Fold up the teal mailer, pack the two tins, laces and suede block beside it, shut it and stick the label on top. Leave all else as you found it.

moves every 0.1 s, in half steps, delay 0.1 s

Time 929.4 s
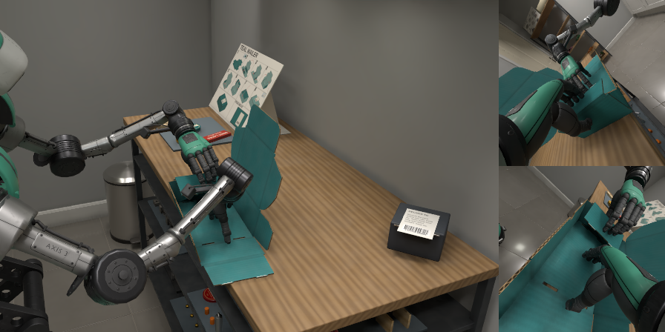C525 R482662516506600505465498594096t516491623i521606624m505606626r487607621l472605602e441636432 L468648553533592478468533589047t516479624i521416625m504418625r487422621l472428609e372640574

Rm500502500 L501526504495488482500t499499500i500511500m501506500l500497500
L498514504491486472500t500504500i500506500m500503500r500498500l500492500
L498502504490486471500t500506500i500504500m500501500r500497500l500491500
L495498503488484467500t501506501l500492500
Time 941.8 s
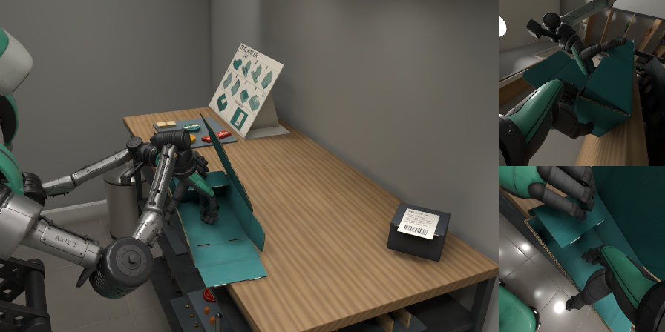C525 R461658520473594480575533557095t515491624i521601625m504600625r487602621l472602604e441635437 L465648553583552480474568568052t515487624i521420625m504420625r487419621l473417609e345661556

hold
Ri500501500m500503501
hold
Rt501506502m500504501
Rt503519501
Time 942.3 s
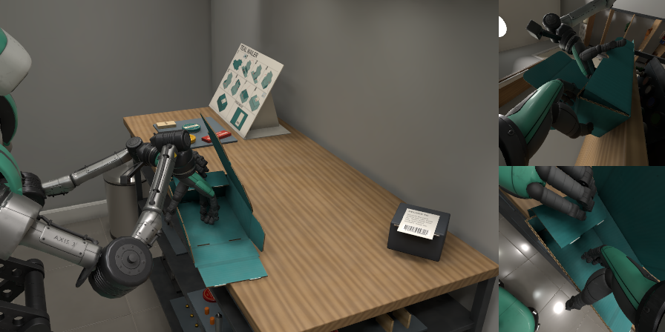C525 R461658520474595481575532557094t515491624i521601626m504600625r487602621l472602604e441635438 L465648553583551480474568568052t515487624i521420625m504420625r487419621l473417609e345661556

hold
Rt502511499i500502499
Rt499498498i500503499m500505500 Li500500501
Rt498496499i500504499m500507500
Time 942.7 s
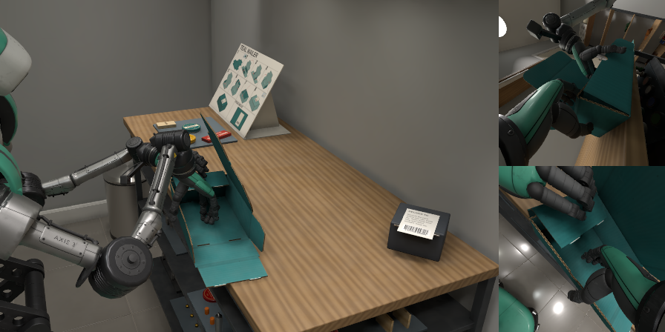C525 R461658520475595481576532557077t518508625i521601626m504600625r487602621l472602604e441635438 L465648553583551480474568568052t515487624i521420625m504420625r487419621l473417609e345661556

Rt502509499
Lt501499501
Ri499499500m500504501
Rt500504499
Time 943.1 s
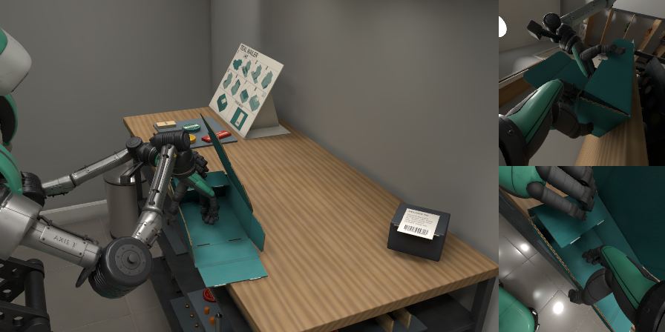C525 R461658520475595481576532557074t519513623i521605625m504600625r487602621l472602604e441635438 L465648553583551480474568568052t515487625i521420626m504420625r487419621l473417609e345661556

Rt499503498m500505500 Lt501499500
Rt499504497m500506500 Li500501499
Rt499504497i500501500m500508500
Rt501503503 Li499501499
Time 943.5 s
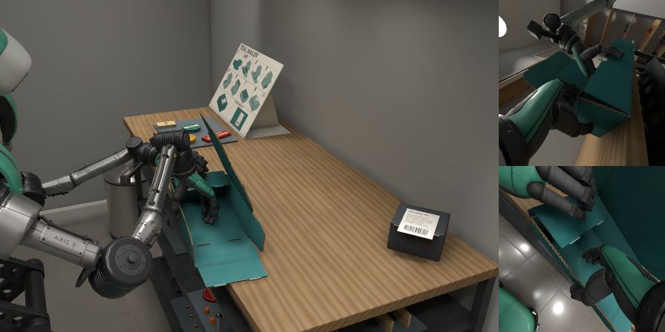C525 R461658520475595481576532557069t519518621i521604625m504600625r487602621l472602604e441635438 L465648553583552480474568568052t515487625i521420625m504420625r487419621l473417609e345661556

Rt502518504 Lt501499499
Rt500515505i500498501m500504501
Rt499518502 Lt501498499
Rt499525497
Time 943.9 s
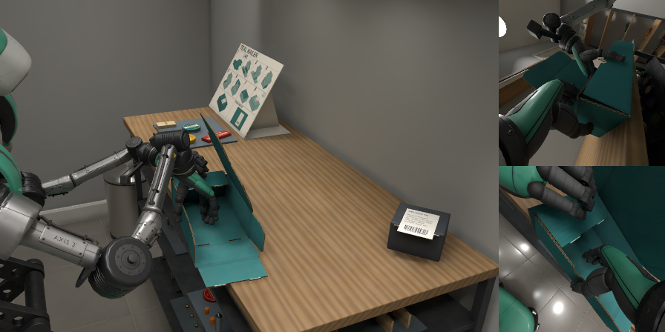C525 R461658520475595480576532557061t520527626i521604625m504601625r487602621l472602604e441635438 L465648553583552480474568568053t515487624i520420625m504420625r487419621l473417609e345661556

Rt501535491 Li501500500
Rt502541484
Rt501529488
Lt502498501i501501501
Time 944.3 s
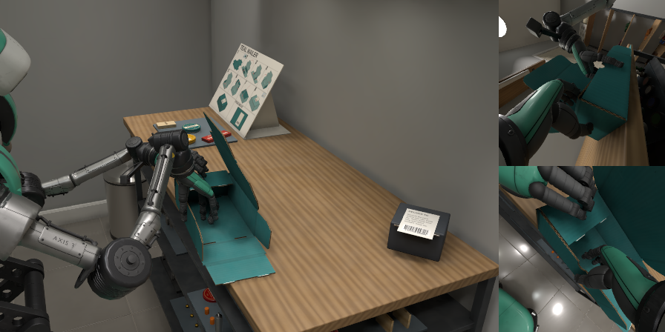C525 R460657520476595481576531557046t518546624i521603625m504612623r487602621l472602604e441636437 L465648553583551480474568569053t514487624i521420625m504420625r487419621l473417609e345661556

Lt502497501
Li500501501
hold
hold
L503506501509504510500t501499499i500501499m500505500r500505500l500504500
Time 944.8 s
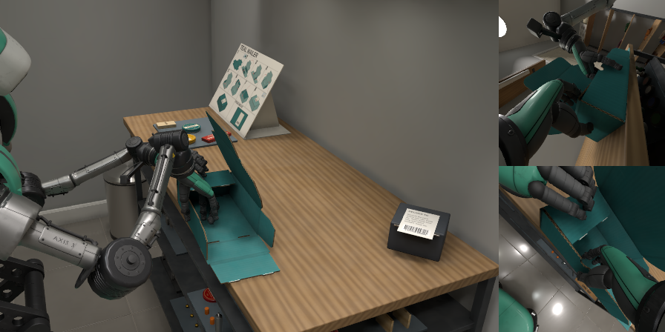C525 R461658520476595481576531557041t516551623i521603625m504610623r487602621l472602604e441636437 L465648553583551480474568569052t514487625i521420626m504420625r487419621l473417609e345661556

L503510498519506521500t501500499
L509510499526508528500t501500500m500505500r500505500
L513512498531510532500t501492500i500505500m500501500r500503500l500504500
L517510500537510533500m500499500
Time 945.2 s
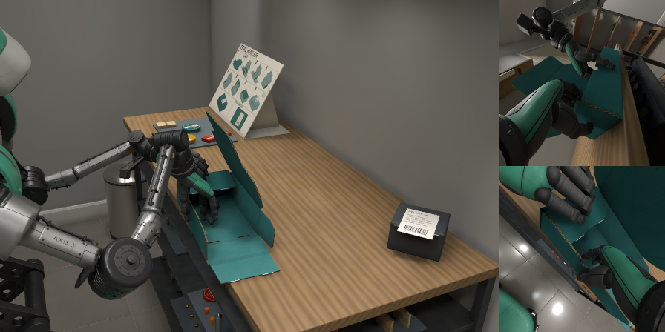C525 R461658520476595481576531557041t516551623i521603625m504611623r487602621l472602604e441636437 L465649552576563484470556577050t515487624i521420625m504424625r487424621l473421609e347658563

L518512502537506533500t500492499i500505500m500500499r500503500l500504500
L516518506523504523500t500493500i500505500m500502500r500503500l500503500
L514522507508502512500i500505500r500503500l500503500
L510518508t500494499i500506499m500503500r500503500
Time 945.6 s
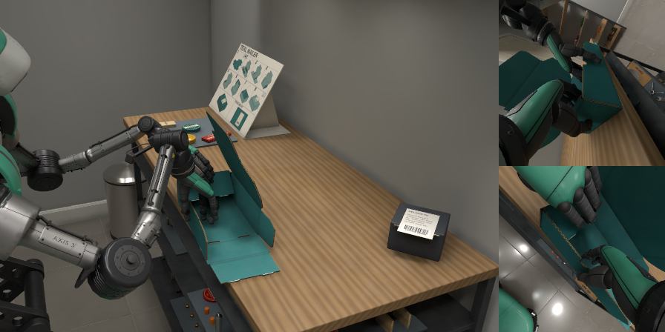C525 R461658520476595481576531557041t517551622i521603625m504611623r487602621l472602604e441636437 L468653553559580497464529589040t515480624i521424625m504425625r487428621l473426609e356650572

L505510504498500501500t501492498i500507499m500504499r500503500l500503500
L504504502t501491498m500504499r500503500l500503500
Lt501491499i500506500m500503500
L504502499t501490498i500506499m500503500r500502500l500502500
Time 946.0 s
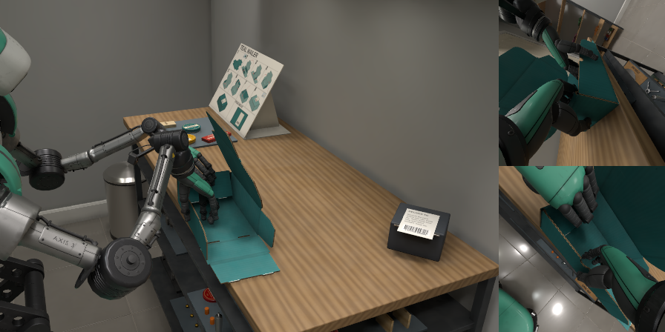C525 R461658520476595481576531557041t517551623i521603625m504611623r487602621l472602604e441636437 L468654554559581497464529589033t515477623i521428625m504429624r488431621l473429609e356650572

Lt501490498r500502500l500502500
Lt501493499i500504499
Lt501496500i500502500
Lt501497500i499500500m500499500
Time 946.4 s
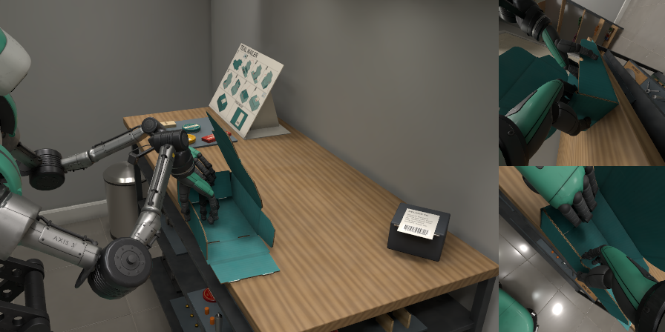C525 R461658520476595481576531557041t516551622i521603625m504611623r487602621l472602604e441636437 L468654554559581497464529589030t515476624i521430625m504431624r488433621l473431609e356650572

L507506503499502503500t502486497i499506499m500502500
L509514510502504506500t503481495i499509498m500504499
L510520515502506511500t503480495i500511498m500506499r500502500l500502500
L513522515503506512500t503482496i500509498m500506499l500503500
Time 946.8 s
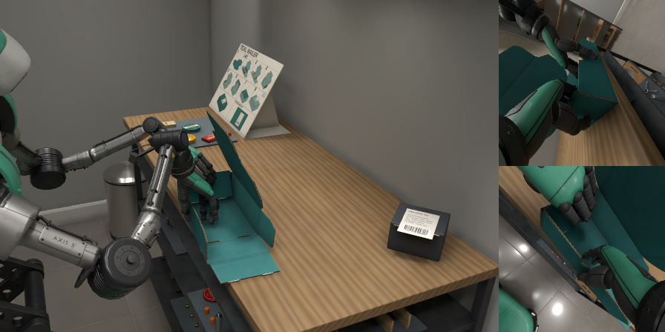C525 R461658520476595481576531557041t517552622i521603625m504611623r487602621l472602604e441636437 L468656556556582497465527589021t515470622i520434624m504433624r488434621l473431609e358648573

L513524515505506514500t502486496i500508498m500506498r500503500l500503500
L513526515503506512500t502487496i500507498m500507498r500505500l500504500
L511520512508504512500t501488496i500507498m501507498r500506500l500503499
L509512506515502512500t501489497i500507498r500505498l500504499
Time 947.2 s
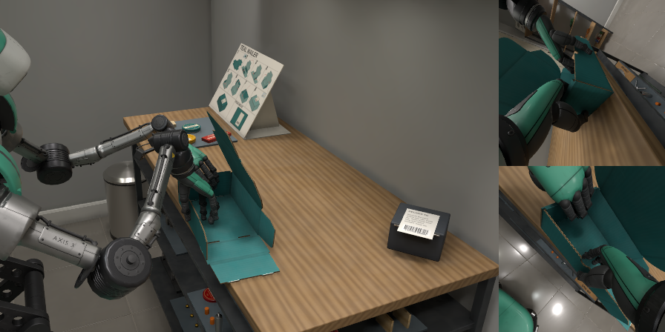C525 R461658520476595481576531557041t517552622i521603625m504612623r487602621l472602604e441636437 L470659558550587497466522592006t516461620i521441623m504438623r487436622l472433610e362646574

L507508503522500512500t501488496i500508498m500507498r501506498l500504499
L507508503526498509500t501487495i500509497m500507498r501506498
L507508503526498509500t501485495i499511497m500508498r501505498
L507506503524498510500t501484494
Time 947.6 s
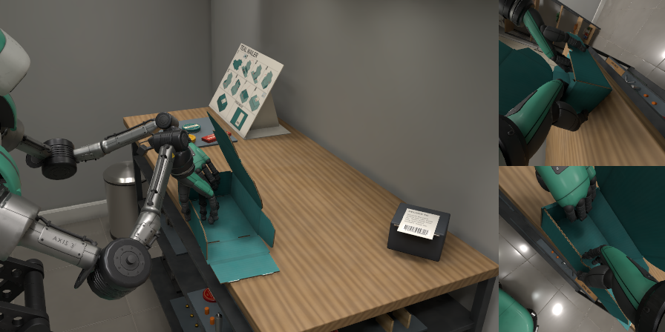C525 R461658520476595481576531557040t517552622i521603625m504612623r487602621l472602604e441636437 L470659558544589511466505594004t516460621i521441623m504440623r488439621l473437609e366642576

L505506504518500509500t501482493i499512496m500508498
L506508506511500505500t501480491i500514495m500509497
L504508507t501478490i500515494
Lt501477489i499516494m501510496
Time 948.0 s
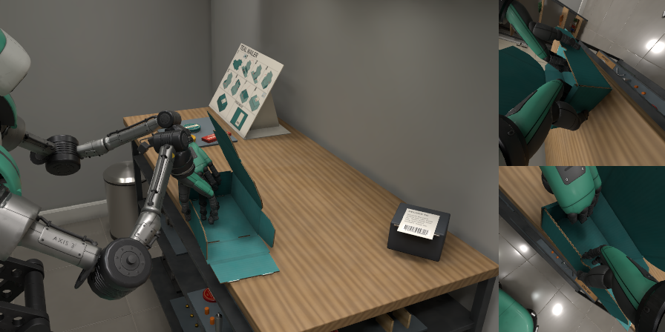C525 R461658520476595481576531558040t517553622i521603625m504612623r487602621l472602604e441636437 L470659558540589521467493594004t517460622i521442624m504442624r488441620l473438609e368640576

Lt501475488i499516494l500501500
L503508508495498496500t501474488m501510496
L502508511484498487500t500478491i500513495m501509497r500501500
L503508512475498481500t499483493i499511496m500508497
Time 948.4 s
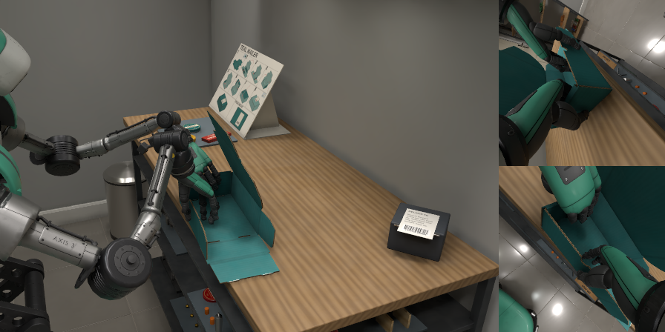C525 R461658520476595481576531558040t517553622i521603625m504612623r487602621l472602604e441636437 L470659558542589518466497594003t516460622i521442624m504442624r488441620l473438609e367641576

L503508512471498479500t499487495i499509497m500508497r500501500
Rt497479503 L502508511470498477500t499490496m500508497
L502508511469498475500t499492497i500507498m501507497r500503499
Rt498479503 L503506512469496475500t500493498i500505498
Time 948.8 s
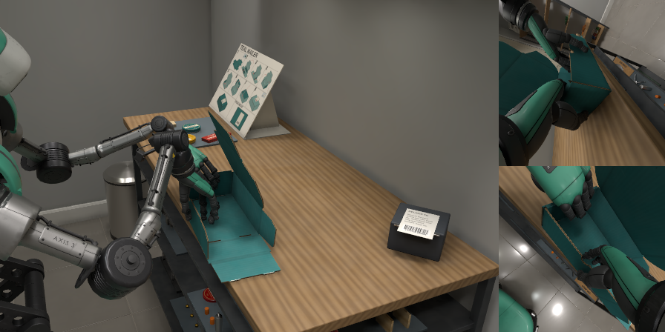C525 R461658520476595481576531558049t516542623i521603625m504610623r487602621l472602604e441635437 L470659559557582498468524592005t514462623i520443624m504441625r488438622l472435609e359647573

Rt499492501 L503504512472496476500i500503499m500506497
Rt500503500 L505502514477496480500t501492498i500502500l501505499
Rt500507500 Lt502490497i501500500m500503498r500503499l500503499
L502504513i500499500m500502499
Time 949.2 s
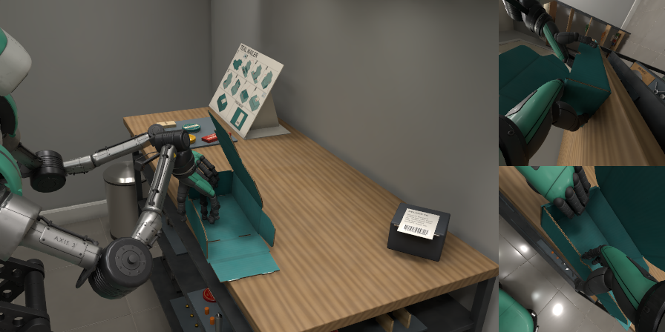C525 R461658520475595481576531558053t515538624i521603625m506609624r487602621l472602604e441635437 L471659559565575488470540587008t513467624i521444624m504443624r488438622l474431609e357651570

Rt500504500 Li500499500l498504499
Ll498504500
L502508513t503489497l498504500
L502516518i500501500
L502526521
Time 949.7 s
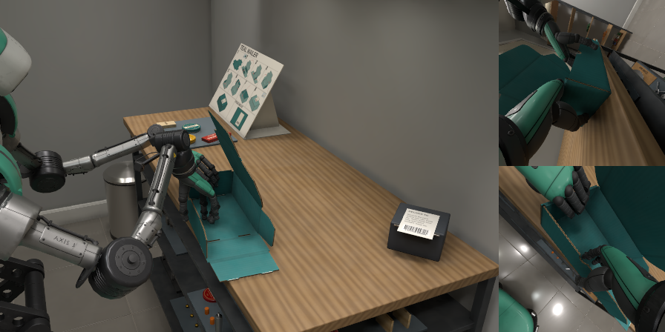C525 R461658520475595481576531558050t515541624i521603625m506609624r487602621l472602604e441635437 L471659559565575488470540587009t514466624i521442624m504442624r488437622l473430609e356651570

L502534521t503487496i500504499m500502499r500502499l499503500
L502544518
L502552513
L502558511l499502500
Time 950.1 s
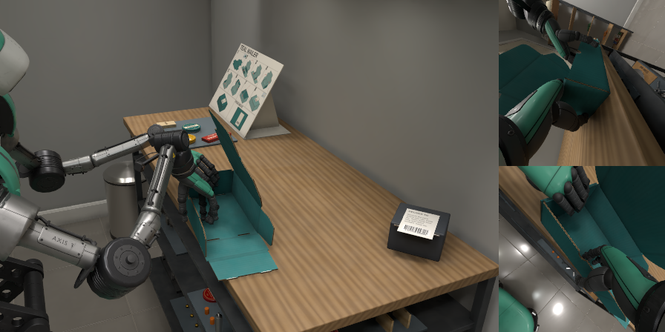C525 R460658520475595481575531558048t515541624i521603625m506605624r487602621l472602604e441635437 L471659560565575488469540586008t513465623i521443624m504441624r488436622l473428609e357650570

L502564511
R506506506498500501500 L506508506498500501500
R507506507 Lr500503499l500502500
hold
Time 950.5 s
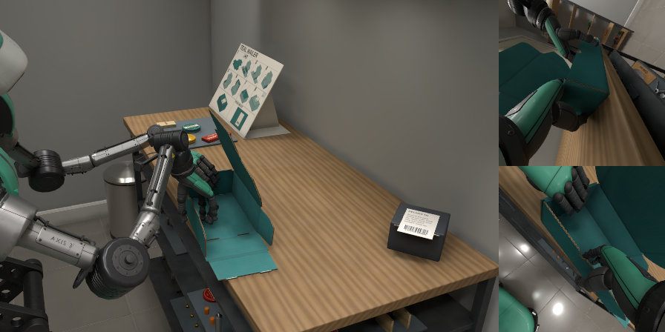C525 R460658520476595481575531558048t515541624i521603625m505605625r487602621l472602604e441635437 L471659561562577490466538586007t511464623i521444624m504440625r488435622l473427609e357650571

hold
Lt504489497r500503499l499501500
Lt503491497m500503499r500502499
L503506505t501497499i500501500m500501500r500501500l500501500
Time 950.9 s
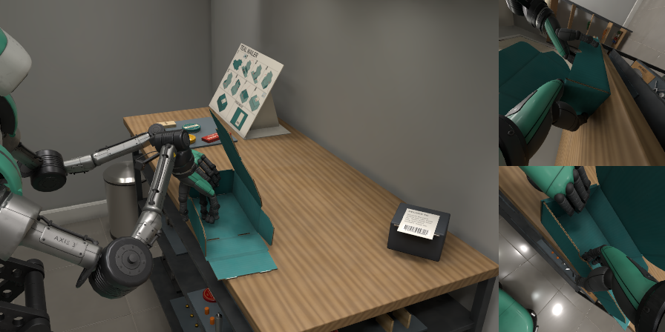C525 R461658520476595481575531558047t515541624i521603625m505603625r487602621l472602604e441635438 L471659561563577489467539586007t512465623i521444624m504441625r488436622l473427609e357650571

L502502503t500501500i500499500m500499500r500499500l501500500
L502498503t500501500m500498500r500499500l500499500
L502494503t500501500i500498500m500498500r500498500l500498500
L502492503t500502500i500497500m500498500r500498500l500497500
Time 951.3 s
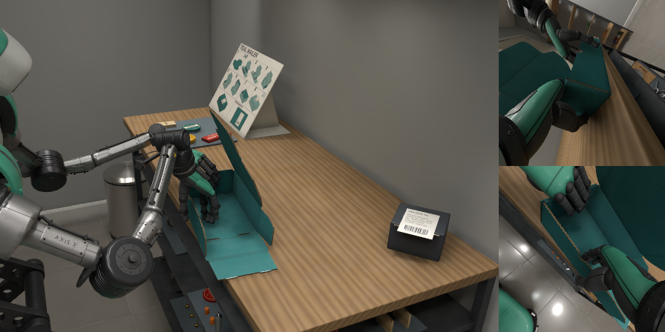C525 R461658521475595481575531558046t515541624i521603625m505603625r487602621l472602604e441635438 L472659561564576489468540586011t512467623i521443624m504438625r488434622l473426609e357650571

L501492504t500505500i500494500m500495499r500495500l500495500
Lt502507501i500491501m500493500r500494499l499496500
Li500490501m500493500l499499500
Li500492501r500499499l499502500
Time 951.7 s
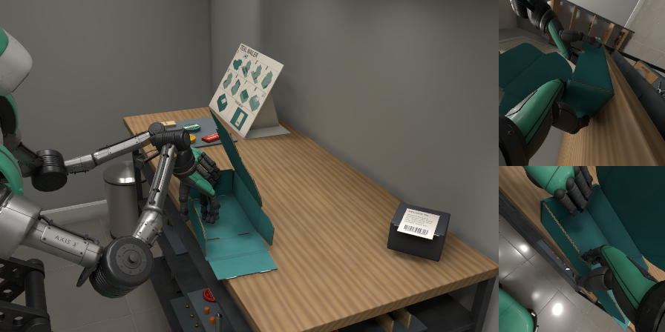C525 R461658521475595481575531558046t515541624i521603625m505603625r487602621l472602604e441635438 L472658561565575488468541586025t513472624i521434625m504431625r488428622l473421609e357650571

Lt501502500i500494500r500501500l500503500
Li500499500r500502500l500504500
Lt501498500i500502500m500499499r500500501l500502500
L502508503501502494500t501496500i500504500m500500499r500499500l500501500
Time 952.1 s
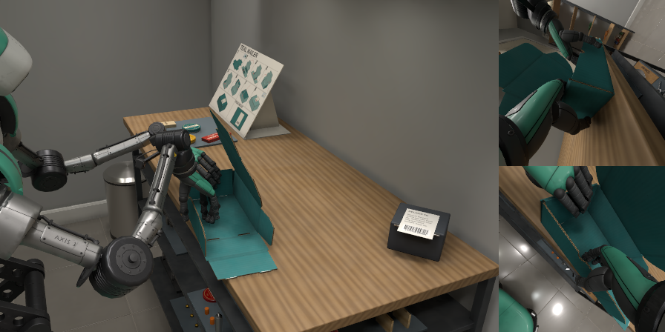C525 R461658521475595481575531558046t515541624i521603625m505603625r487602621l472602604e441635438 L472657561565575488469541586032t514475624i521428625m504428626r487426622l472424609e357650571

L502516506505506489500i500504500l500499500
L502516506511506495500t500497500i499500500m500499500r500500499
L501514502518502502500t500497500i500499500
L501516502523500506500t500497500
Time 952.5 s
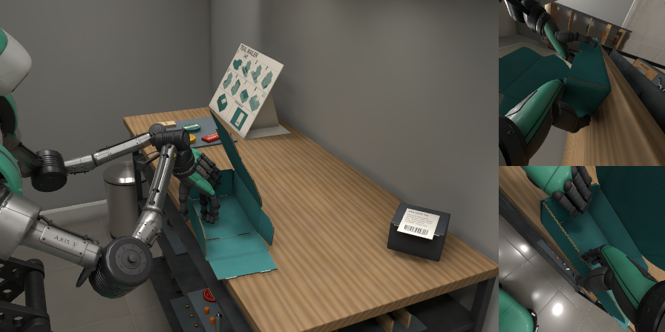C525 R461658520475595481575531558047t515541624i521603625m505603625r487602621l472602604e441635438 L472658562567574490472537589028t515471624i521429625m504427625r487426621l472423609e357650571

L502516499524500508500
L502516496522502507500t500498500
L504516495521502505500t500498500
L504516495519500504500t500498500
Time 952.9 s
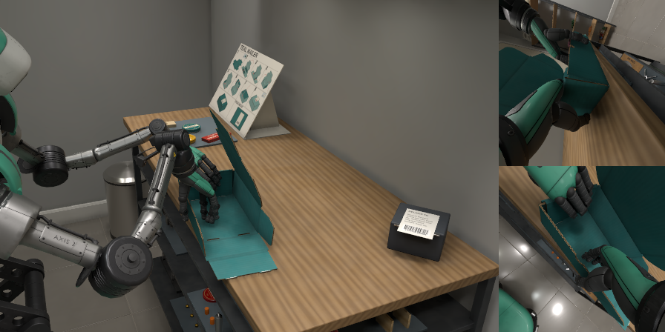C525 R461658521476595481575531558047t515541624i521603625m504603625r487602621l472602604e441635438 L472659563563578501471523593026t515468624i521428626m504426625r487425621l472423609e358648573

L503516493517500503500t500498500
Lt500498500
Lt500498500
Lt500498500
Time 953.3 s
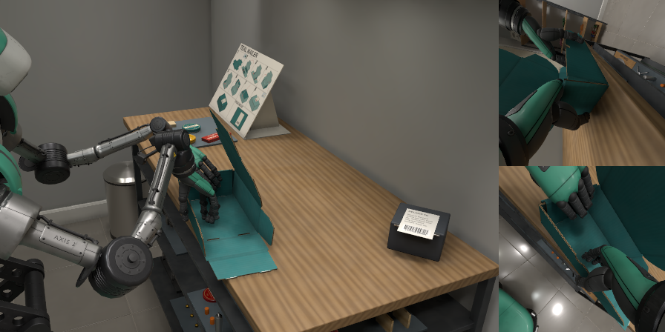C525 R461658521476595481575531558046t515541624i521603625m504603625r487602621l472602604e441635438 L472659562561579506471515595023t516465624i521428626m504426625r487425621l472423609e359646575

Lt499498500
Lt499498500
Lt500498500
Lt500498500
Lt500498500
Lt500498500
Lt500498500
Lt500498500
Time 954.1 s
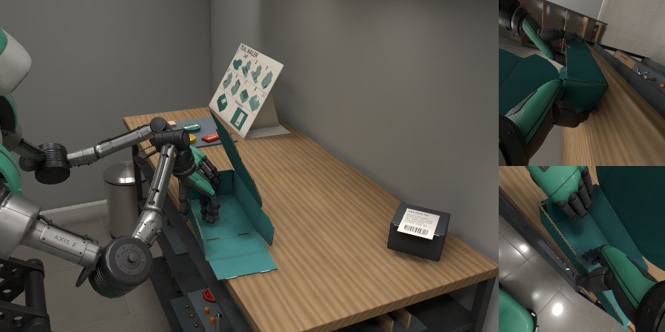C525 R461658521476595481575531558047t515541624i521603625m505603625r487602621l472602604e441635438 L472659562561579506471515595019t515461624i521428626m504426625r487425621l472423609e359646575

L502514496502498499500t500515500i500504500m500505500r500505500l500505500
R503502498 L502510496498498504500t500522500i500501500m500502501r500502500l500502500
R504502499 L503506493494498506500t500519500
R508502502 L503502493491500508500t500508500
R507504503 L503496493490500507500
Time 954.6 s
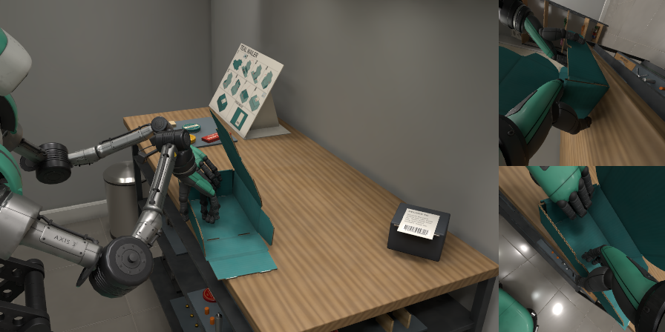C525 R461658521475595481575531558046t515541624i521603625m505603625r487602621l472602604e441635438 L472659562559581504470517594035t515478625i521429626m504428626r487428621l473426609e360646574

R504510499 L502492496490498509500t500498500
R502514499 L501490497490498509500
R501518497t500500499 L501490497487500509500i500501499m500500499
R501520497t501502497 L502494499488500508500
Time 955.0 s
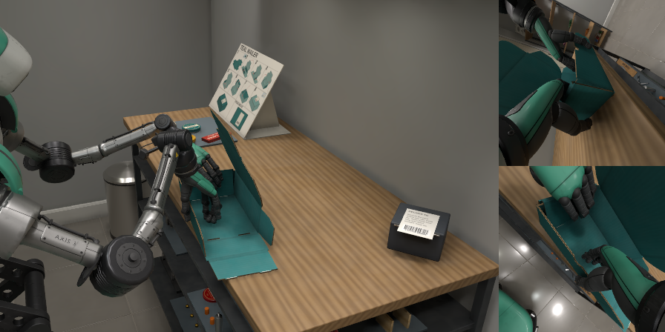C525 R462658521476595481576531558045t515541624i521603625m505599625r487602621l472602604e441635438 L472658560553585497469523592036t515479625i521428626m504428626r487428621l473426609e363644574

Rt501501497
Rt501500500 L503500501
Rt501504500
Rt501507499
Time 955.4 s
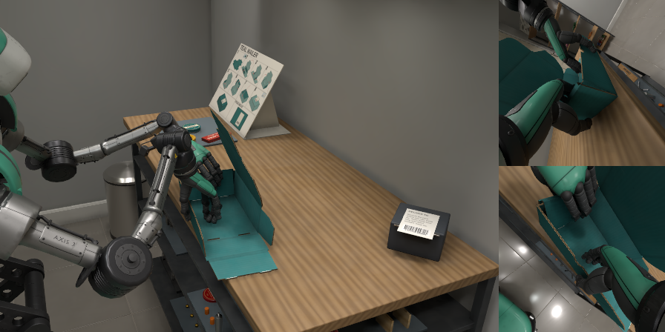C525 R462658521477596482576529558043t516542622i521602625m505598625r487602621l472602604e441635438 L472657560550586493468526591036t515478625i521428625m504428625r487428621l473426609e364644574

Rt500502501
Rt502513495
R501518497t504522489
Rt504521489 Li499502500
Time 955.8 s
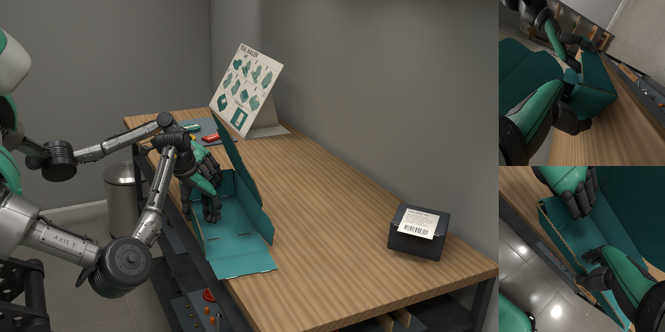C525 R462658521477596482576529558039t517546622i521602625m505598625r487602621l472602604e441635438 L472657560551586493468526591036t515478625i521428625m504428625r487428621l473426609e364644574

hold
Li499502501
hold
Li500502500
hold
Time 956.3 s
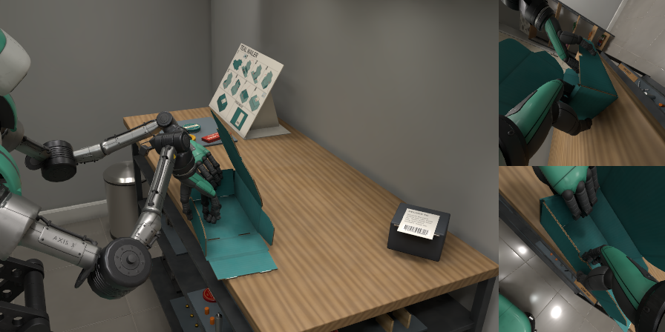C525 R462658521477596482576529558036t518551620i521603625m505600624r487602621l472602604e441636437 L471656560551586493468526591036t515478625i520428626m504428625r487428621l473426609e364644574

Li501502499
hold
Li501501500
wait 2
L503510505501502502500t500496500m500503501r500503500l500504500
L506516508501504502500t500495500m500504501r500504500l500505500
L508520512501504502500t500495500m500505500r500504500l500505500
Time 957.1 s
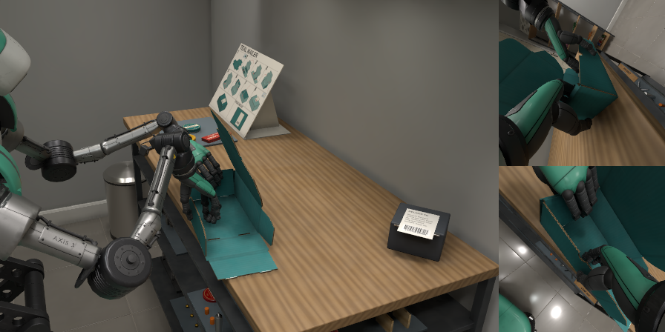C525 R462658521477596482576529558036t518551620i521603625m505600624r487602621l472602604e441636437 L472657560550586493468526591035t515478625i521428626m504428625r487428621l473426609e364644574

L509518513504504502500t500495500m500499500r500499500l500505500
L508518512t500495500m500498499r500499500l500505500
L508518512504502502500t500495500l500500499
L506512508511502505500t500496500l500499500
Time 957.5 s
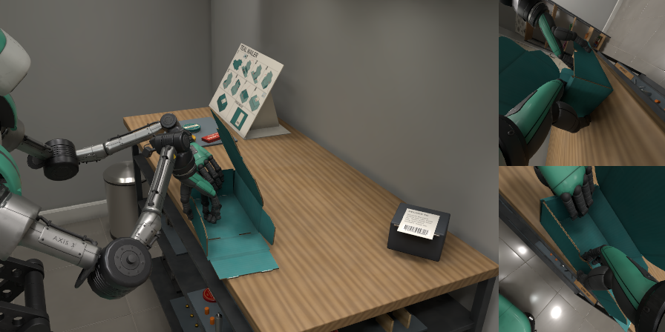C525 R462658521478596482576529558035t518552620i521603625m505601624r487602621l472602604e441636437 L473660562550587494471523593027t515471625i521429626m504429626r487429621l472431609e366643574

L505508504519500507500t500496500
L506504501523500509500t500497500
L506502498526500509500t500496500
L507502496526500509500t500497500
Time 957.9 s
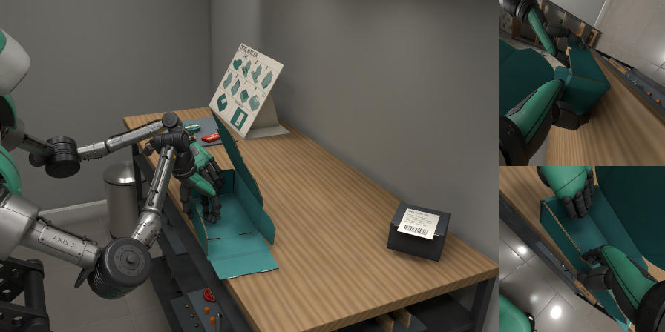C525 R462658521478596482576529558035t518553619i521603625m505601624r487602621l472602604e441636437 L473660563546589503471512595022t515466624i521429626m504428625r487429621l472429609e367641575

L505504497524500508500t500497500
L504506502516498506500t500497500
Lt500497500
L503508505501500502500t500497500
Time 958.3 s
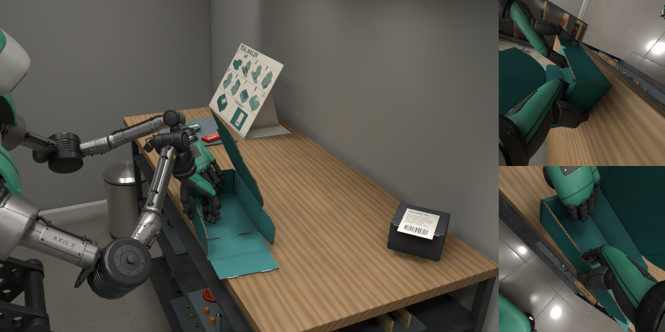C525 R462658521478596482576529558035t518553619i521603625m505602624r487602621l472602604e441636437 L473659563542589517470495595018t515462624i521428626m504428625r487429621l472430609e370639577

Lt500496500
Lt501493497i500505499m500502500r500501500l500501500
Lt503476488i499515496m501507498r500503499l500502500
L505508504507498503500t506462476i499525492m501512496r501505499l500503500
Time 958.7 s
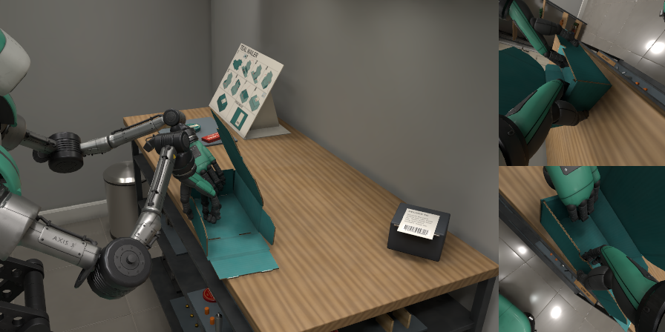C525 R462658521478596482576529558035t518553619i521603625m505602624r487602621l472602604e441636437 L473659563542589517471495596015t515459624i521428625m504429625r487430621l472430609e370638577

L506506501511498505500t506460472i499525491m501511496r501506499l500503499
Lt506463475l500503499
Lr500504499l500502500
hold
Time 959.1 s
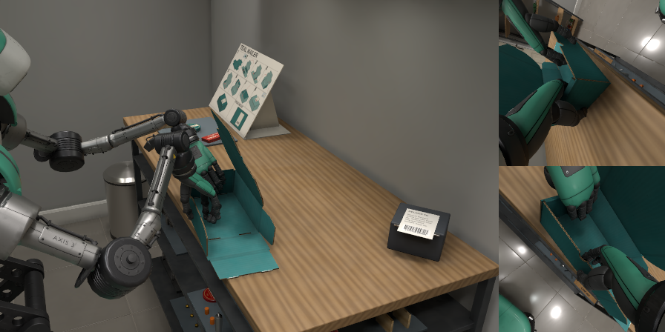C525 R462658521478596482576529558035t518553619i521603625m504601624r487602621l472602604e441636437 L473660564540589522470490595003t516453622i520435624m505435623r488435620l472434609e370638577

Lt506464475r500504499
Rt501510495m500502501 Lt505467478i500518494r500503500l500498500
Rt500503498m500501500 L503506498499500498500t504473484i500514496m500504499r500502500
Rt500499500i500501500 L504506499496500498500t502479489i501510497m500502499
R502516499t500499500m500502500r500502500l500501499 L503508501494500499500t502483492i501508498m500501500l500501500
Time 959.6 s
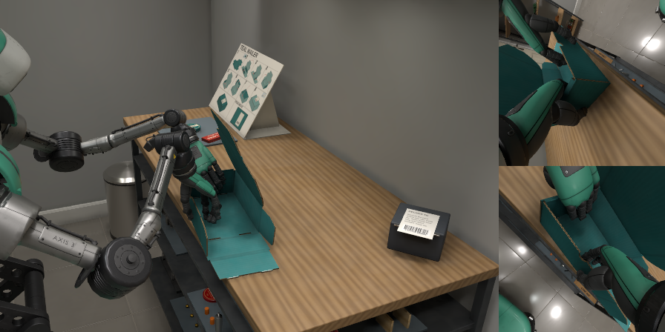C525 R462658521477596482576529558036t518551620i521602625m504601624r487602621l472602604e441636437 L473660564541589521470492595004t516453622i520435624m505434623r488435621l473433609e370638577

Rt500499500i500503499m500503500r500503500l500502499 L503508501493500500500t501486494i501507499r500501500
R501514497t500498500i500504499m500504501r500504500l500503498 L502510503493500500500t501488494i500505499m500501500l500501500
Rt499490502m500508501r500504500 L502510503494500499500t500489495l500499500
Rt498472504i500505498m500508501r500502500 Lt500490496i500504500m499500500
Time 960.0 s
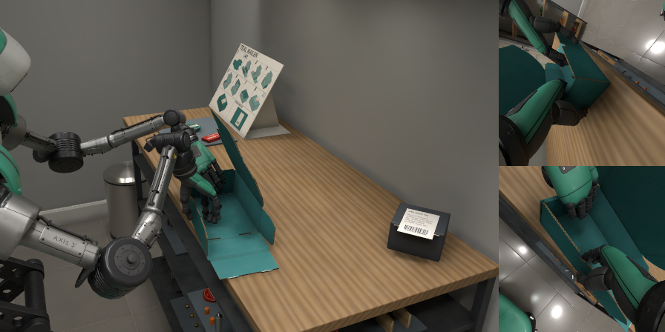C525 R462658521477596482576529558038t518549620i521603625m504601624r487606621l472602603e441636438 L473660564542589517470496595005t516454622i521435624m505434624r488434621l473434609e370638577

R502508499498500501500t498460504m500509501 Lt500491497
R497484495512500485500t498457503m499510501 Lm500501500l500501500
R490452492526500468500t499467500i501500500 Li500504499l500501500
R485418496531500460500t499480499m499502500 Lt500492496
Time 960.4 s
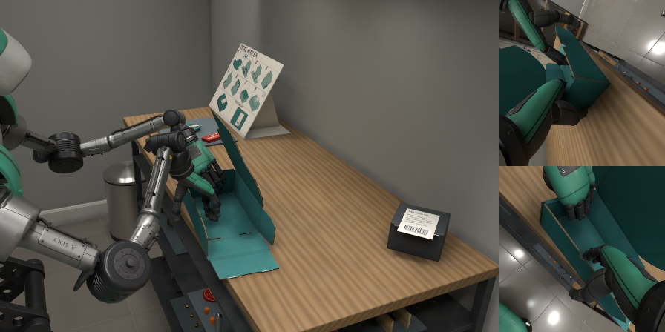C525 R462654521488599491578515560093t515501626i521607623m504611625r487607621l473602604e440637433 L473660564542589516470497595005t515454623i521435624m504433624r488434621l473433609e369639577

R481402501529500464500i500499501m500497500 Lr500502499
R478390507523500470500m500496500 Lt500491496m500502499
R480382509518498476500e521466517 Lt500491497
R484376508515498480500e525456527 L501510502
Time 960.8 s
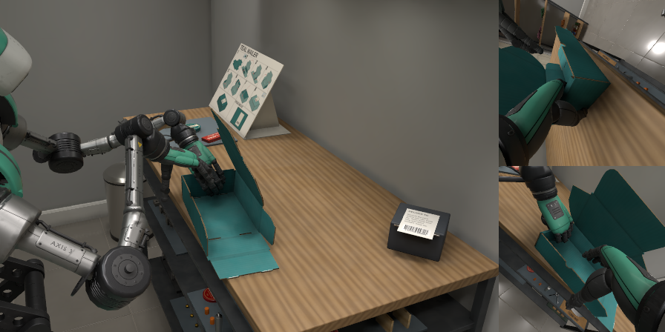C525 R458632522511599509578485561096t515492624i521605625m504607625r487607621l473602604e443633432 L473660564542589516470497595005t515454622i521435624m504434624r488435621l473434609e369639577

R489374505515498483500e525452529
R493376504515496483500
R502382506512496485500
R527402515506496491500
